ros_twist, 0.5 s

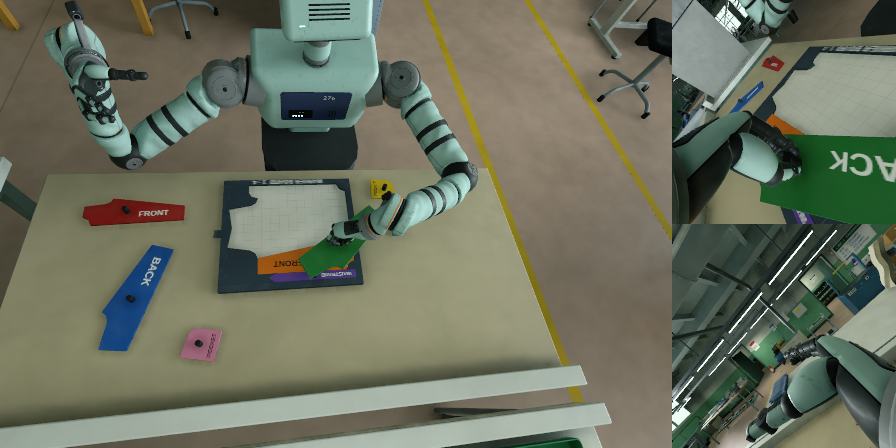R 373 -350 1267, 39 91 10, 92 -40 3, 81, tips 13 -10 103, 18 89 104, 3 89 105. L 498 40 913, -2 0 -100, 11 99 0, 6, tips 13 -28 104, 21 -46 106, 5 -47 105. Base. Camera 852 -103 1692, -46 15 -88, 12 99 11

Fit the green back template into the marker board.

right_twist: {linear: {x: 0.000, y: -0.001, z: 0.000}, angular: {x: 0.00, y: 0.00, z: 0.00}}
right_gripper: {position: 0.081}
right_thumb: {thumb_x: 0.000, thumb_y: 0.000, thumb_z: 0.000}
right_index: {index_x: 0.000, index_y: 0.000, index_z: 0.000}
right_middle: {middle_x: 0.000, middle_y: 0.000, middle_z: 0.000}
left_twist: {linear: {x: -0.085, y: -0.246, z: -0.010}, angular: {x: 0.00, y: 0.02, z: -0.86}}
left_gripper: {position: 0.000}
left_thumb: {thumb_x: 0.000, thumb_y: 0.000, thumb_z: 0.000}
left_index: {index_x: 0.000, index_y: 0.000, index_z: 0.000}
left_middle: {middle_x: 0.000, middle_y: 0.000, middle_z: 0.000}
cmd_vel: {linear: {x: 0.000, y: 0.000}, angular: {z: 0.000}}
